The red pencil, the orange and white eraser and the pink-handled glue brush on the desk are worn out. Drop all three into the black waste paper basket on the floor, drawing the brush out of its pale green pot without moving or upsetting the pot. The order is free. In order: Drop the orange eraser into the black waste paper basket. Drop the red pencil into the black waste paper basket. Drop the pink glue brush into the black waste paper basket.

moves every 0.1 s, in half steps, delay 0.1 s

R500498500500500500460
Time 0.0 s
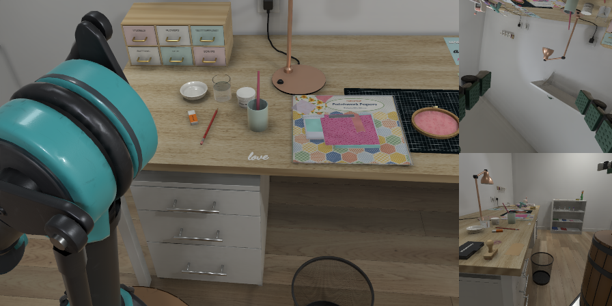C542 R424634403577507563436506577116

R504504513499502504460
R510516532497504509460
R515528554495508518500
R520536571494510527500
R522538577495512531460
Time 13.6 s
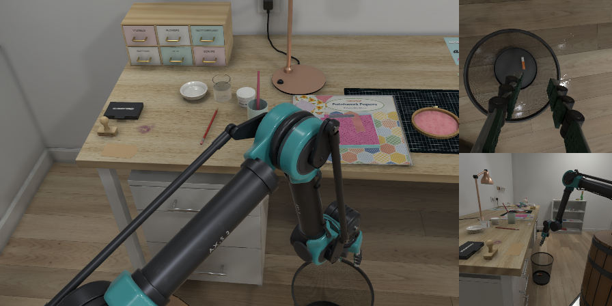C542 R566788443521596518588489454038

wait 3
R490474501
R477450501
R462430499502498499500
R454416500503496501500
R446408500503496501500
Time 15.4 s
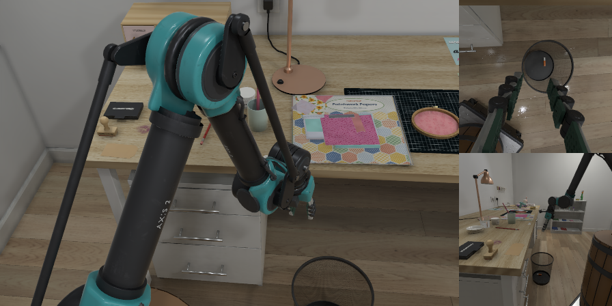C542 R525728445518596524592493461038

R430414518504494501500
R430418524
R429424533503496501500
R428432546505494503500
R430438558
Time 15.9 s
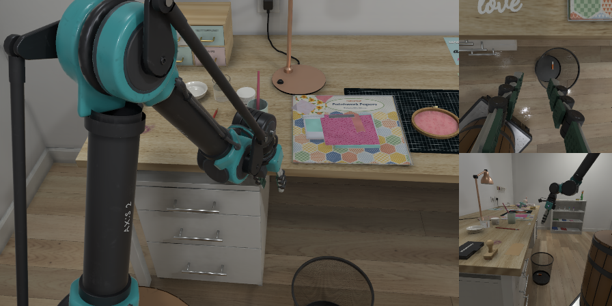C542 R504704453516595527593495465038

R432450570505496503500
R435462581505494503500
R440474590
R441482594503496503500
R443486593503496503500
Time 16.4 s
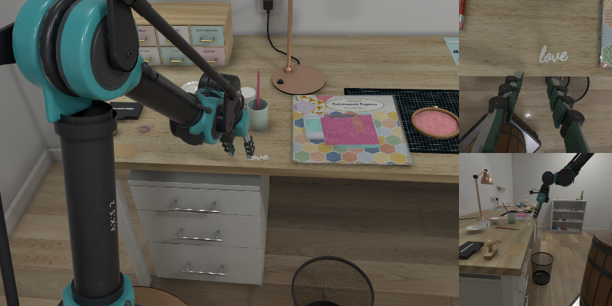C542 R488696473514595529595496468038

R446488595505496503500
R445490593505496503500
R449492585503496503500
R456492575503496503500
R463492562
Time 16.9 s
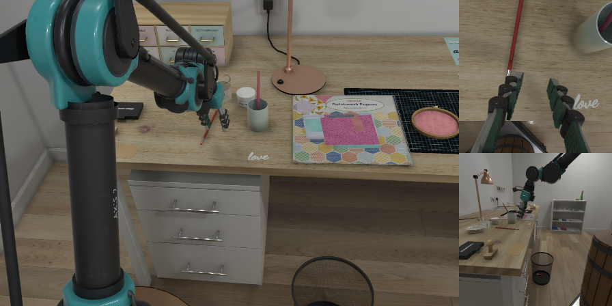C542 R473693497511594531596499471038

R470494545503498501500
R477494534
R488496516
R497496503
hold
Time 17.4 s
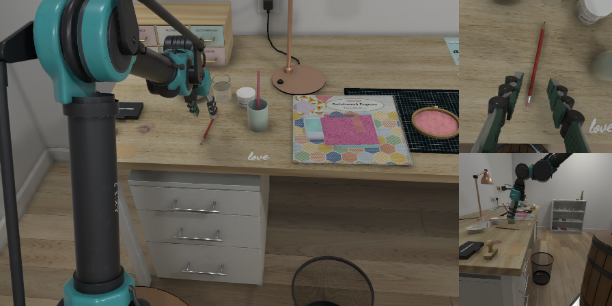C542 R467693507510594532596500472038

hold
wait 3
R501498497
hold
hold
hold
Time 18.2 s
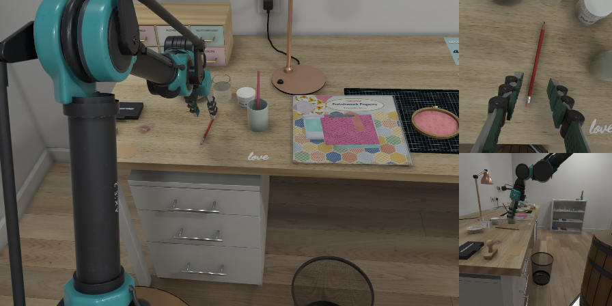C542 R467693507510594532596500472038

R504510511
R508524527
R510536531
R508544525
R506542519
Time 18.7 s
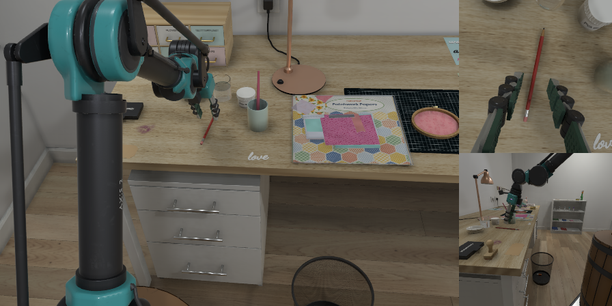C542 R469701513510594532596500472038

R504534513
R502526508
R502518506
hold
hold
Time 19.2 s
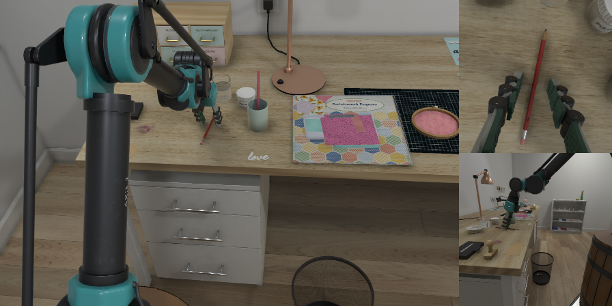C542 R470708516510594532596500472038

R501498497502500499462
hold
R499498498500500500500
hold
hold
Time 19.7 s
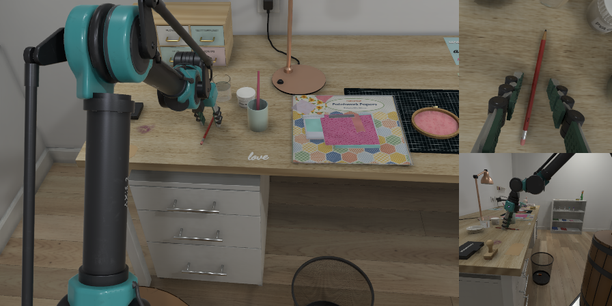C542 R470708516510594533596500472032

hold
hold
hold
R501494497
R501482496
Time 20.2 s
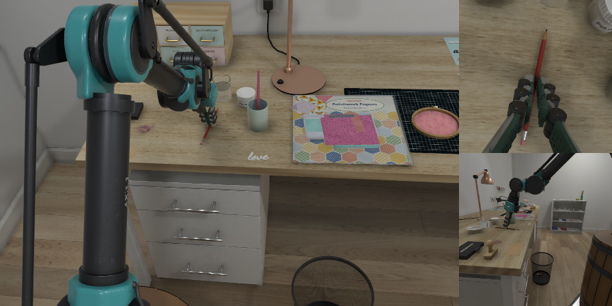C542 R470708516510594533596500472006

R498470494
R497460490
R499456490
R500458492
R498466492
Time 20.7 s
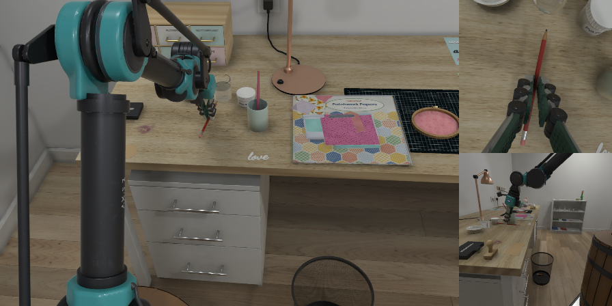C542 R469699514510594533596500472008

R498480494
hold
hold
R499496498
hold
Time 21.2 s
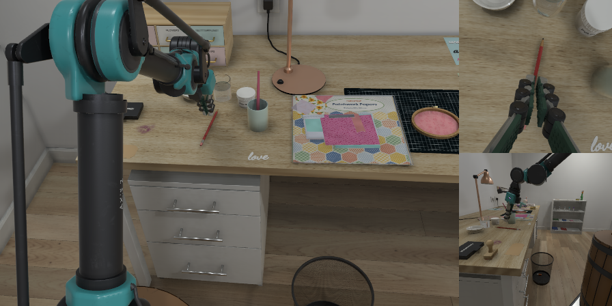C542 R469697514510594533596500472000

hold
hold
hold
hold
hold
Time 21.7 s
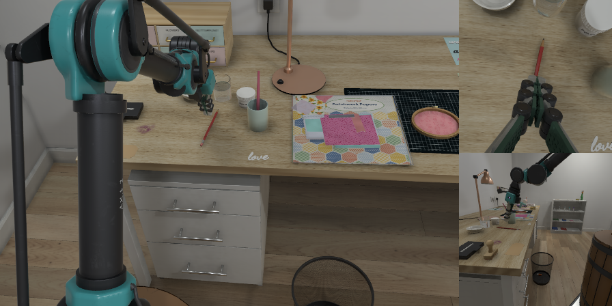C542 R469697514510594533596500472000

R499496498500500500538
hold
hold
hold
hold
hold
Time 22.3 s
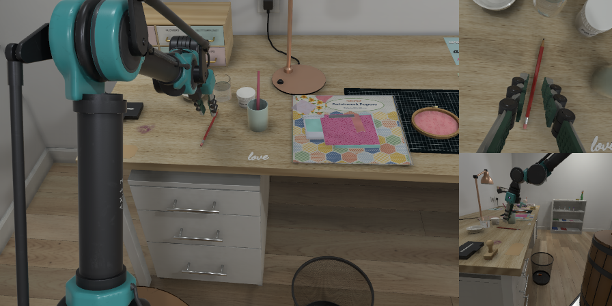C542 R469697514510594533596500472036

hold
hold
R501498497
R500512492
R500532487
R502540493500502500500
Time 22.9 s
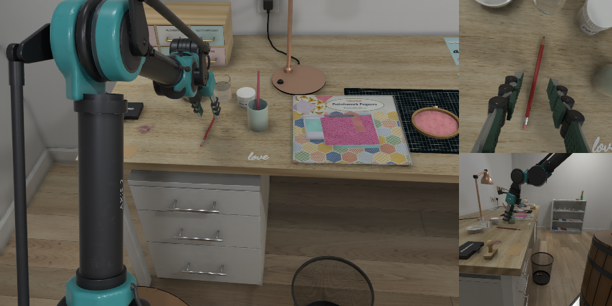C542 R469702513510594533596500472038

R503540501
R502532506
R504522505
R503510503
hold
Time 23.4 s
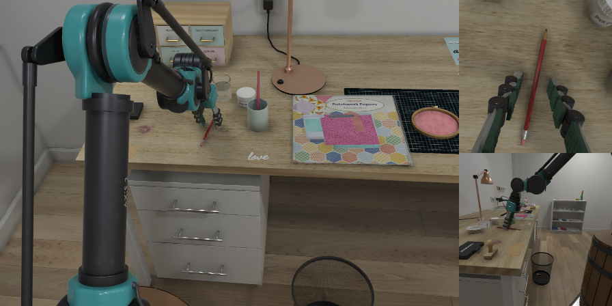C542 R470708514510594532596500471038

hold
R500502500500500500490
R500502500502500499490
R500502500502500499490
hold
R502502499500500500490
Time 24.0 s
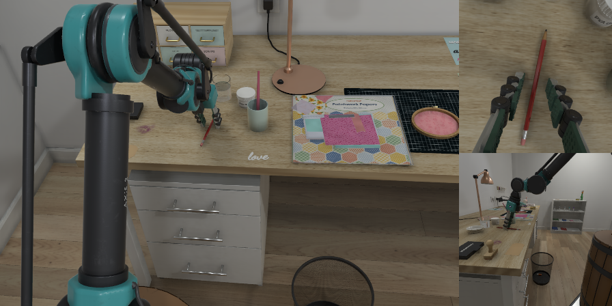C542 R470708514510594533596500471029

R500502500500500500490
R500502500500500500490
R499502498500500500490
R501502497500500500492
R502500499500500500494
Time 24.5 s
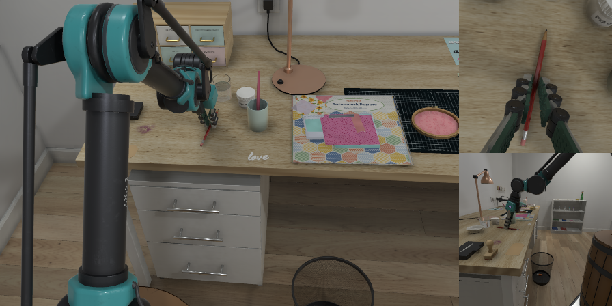C542 R470709514510594533596500471007

hold
hold
R499494498
R499482496
R498468492
R499456490
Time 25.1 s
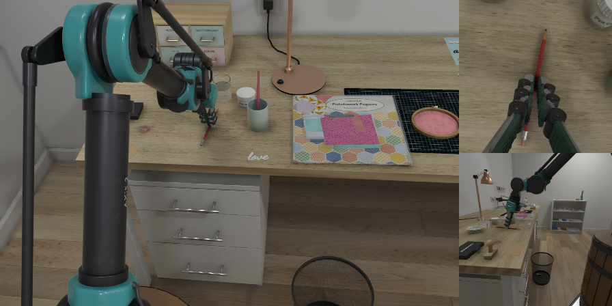C542 R470706514510594532596500471006

R499454490
R498460492
R498470494
hold
hold
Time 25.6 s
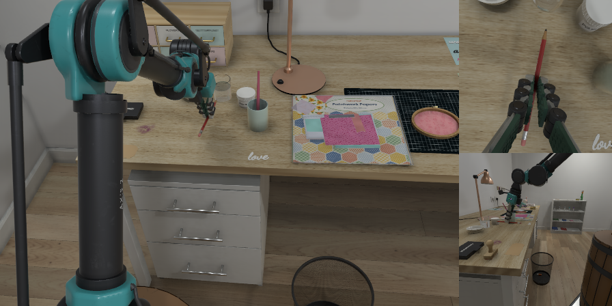C542 R469697512510594532596500471006

R499496498
hold
hold
R507496475500504500500
R515494447501508502500
R522492424501512502500
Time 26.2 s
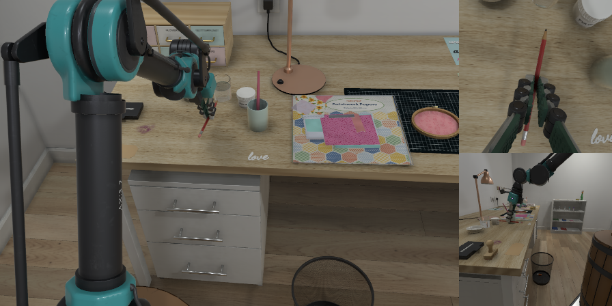C542 R471697507510594532595501468006

R526492410501514502500
R530494402499516504500
R537494398499518504500
R539492398499520503500
R541492397499522503500
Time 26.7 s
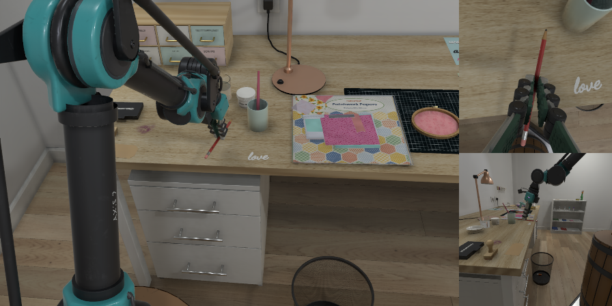C542 R480696480512594531589504454006

R544496400499522504500
R547498401499522504500
R550500405499524503500
R555504407499524503500
R561510414499524504500
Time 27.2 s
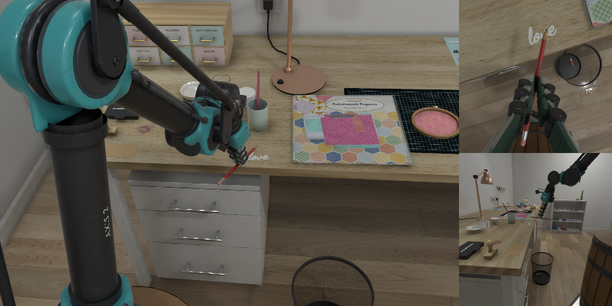C542 R495697451515595528575508434006

R567520418499526504500
R573534431499526503500
R577546444499524503500
R576560461499524503500
R574570477499526503500
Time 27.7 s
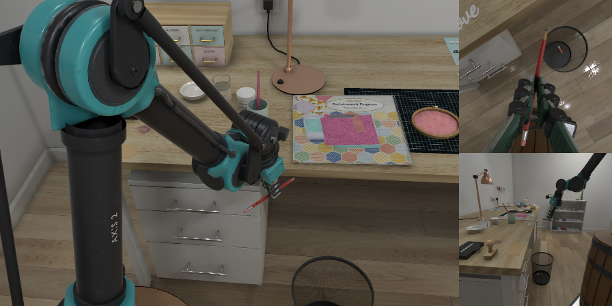C542 R515710436517595525557511419006

R573578492499526503500
R569582499501524504500
R564584503501524504500
R562584504499524503500
R561584506499522503500
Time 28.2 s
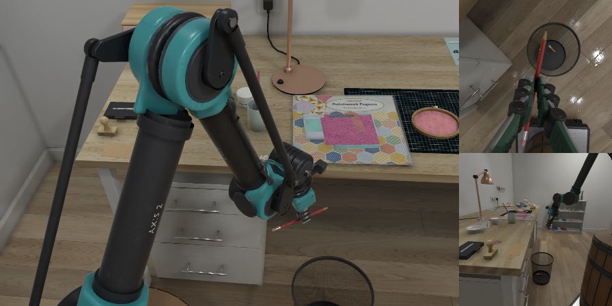C542 R532731436519596522538514409006

R561584506501522504500
R559584509501522504500
R559584507501520502500
R556582505501518502500
R554576504501516502500
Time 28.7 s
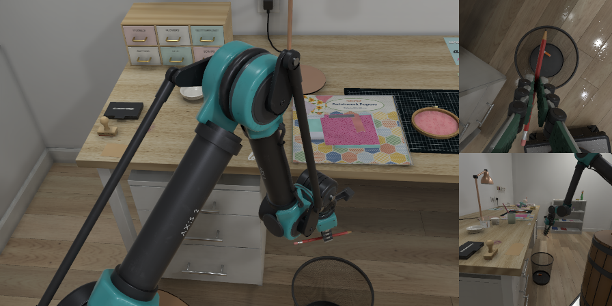C542 R551758438520596520517516403006

R545566505501514502500
R537554503501512502500
R530540501500508500500
R521528502500506500500
R511514501
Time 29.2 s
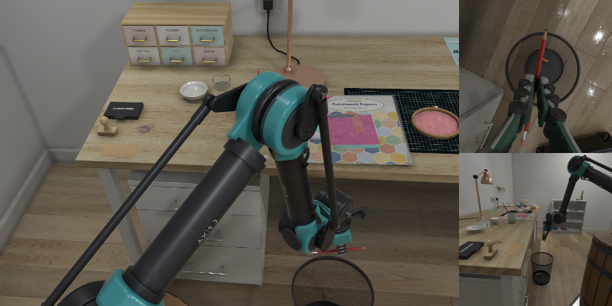C542 R559770439521596518509517402006

hold
hold
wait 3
R497496503
hold
hold
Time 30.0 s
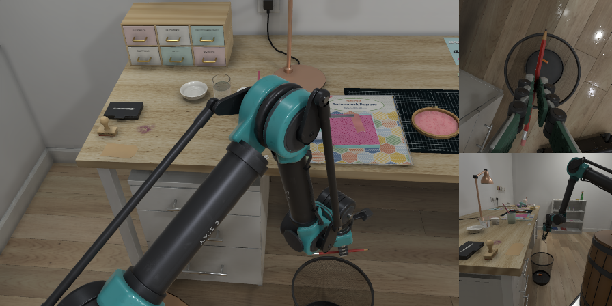C542 R559771439521596518509517402006

hold
R499498498500500500535
hold
hold
hold
hold
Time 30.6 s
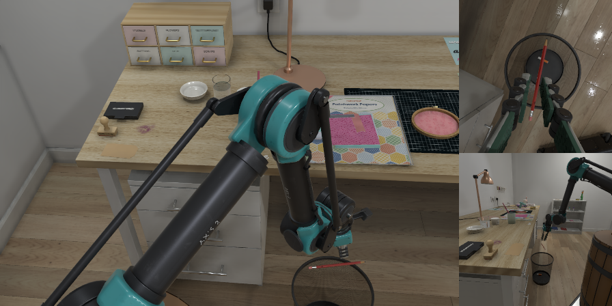C542 R559771439521596518509517402029

hold
hold
hold
hold
hold
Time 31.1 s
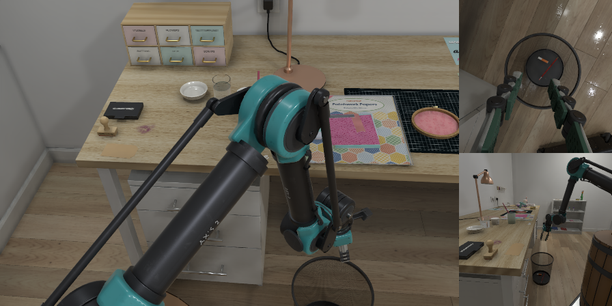C542 R559771439521596518509517402041

hold
R488474502500496500500
R476450503499492498500
R465428501499488496500
R460416500499484496500
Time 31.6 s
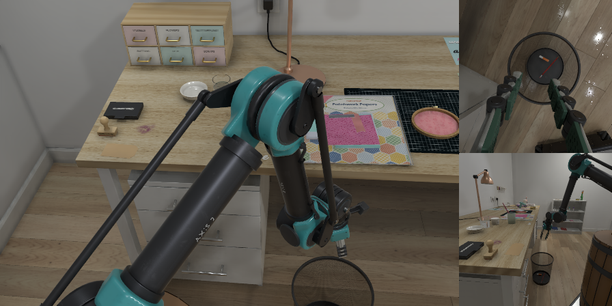C542 R555762440521596519514516402041

R456406499499480496500
R451402499499478496500
R451400499499478496500
R452402500499478496500
R453402502499476496500
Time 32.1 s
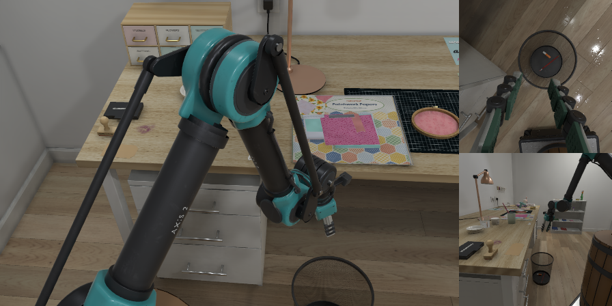C542 R540733440520596521536513408041

R453400504499474496500
R453402511500474494500
R452404521500474494500
R454408535500474494500
R459412549500472494500
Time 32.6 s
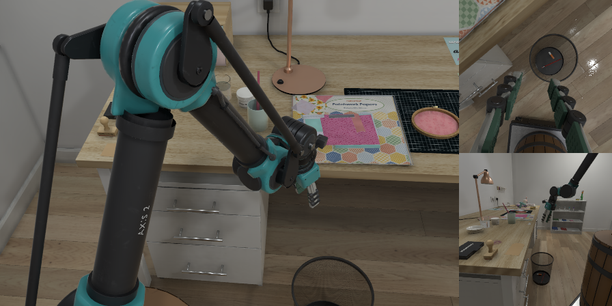C542 R529709444519595524557510418041

R461420563500472494500
R465430574501472496500
R468436584501472496500
R469440587500474494500
R470446591500474494500
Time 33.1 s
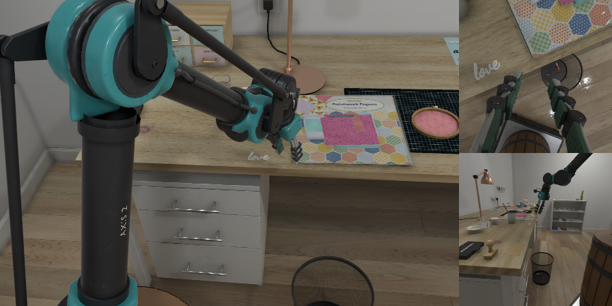C542 R519690465517595527576505435041

R473450594501474496500
R474452596503474495500
R474452596503476495500
R476452596500476494500
R475452594500476494500
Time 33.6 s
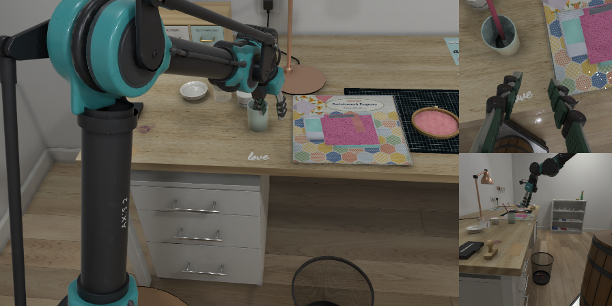C542 R512677491515594530589500455041

R476454591503478495500
R478458584503482497500
R479462574503486497500
R483466560503488497500
R487472544501490497500
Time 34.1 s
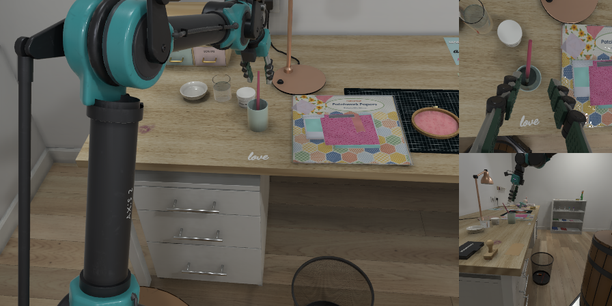C542 R506667513513594533595497470041

R491480532502492499500
R493488517502496499500
R497494505
hold
hold
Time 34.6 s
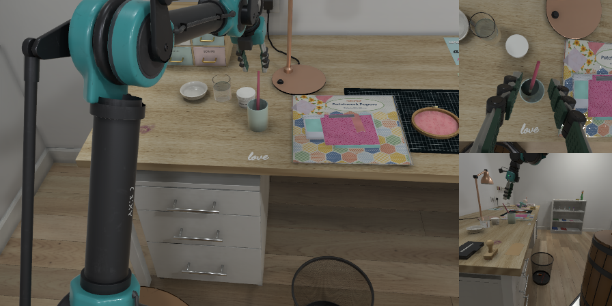C542 R505664518513593533596496474041

hold
hold
R501496496
hold
R501496496
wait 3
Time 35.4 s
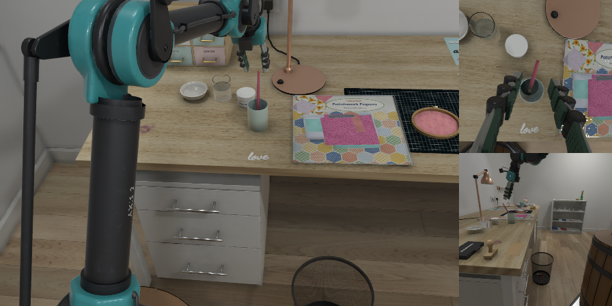C542 R505664518513593534596496474041

R501516504
R503534510
R504544513
R507546515
R507542515
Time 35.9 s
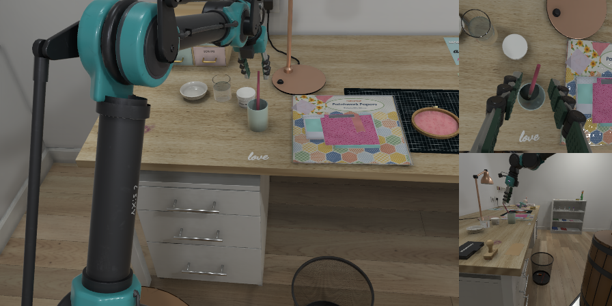C542 R506674521513593534596496474041

R506532511
R502522508
R501514504
R500506500
R499500498
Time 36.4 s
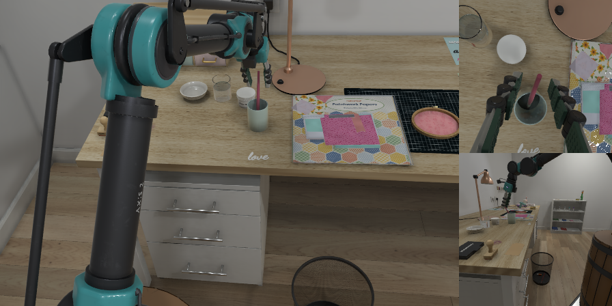C542 R507681523513593534596496474041

hold
hold
R499496498500500500460
hold
hold
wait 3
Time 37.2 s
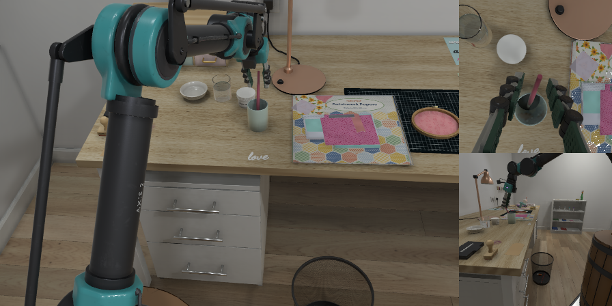C542 R507681523513593533596496474024

hold
hold
R499494498
R501482502
R501468504
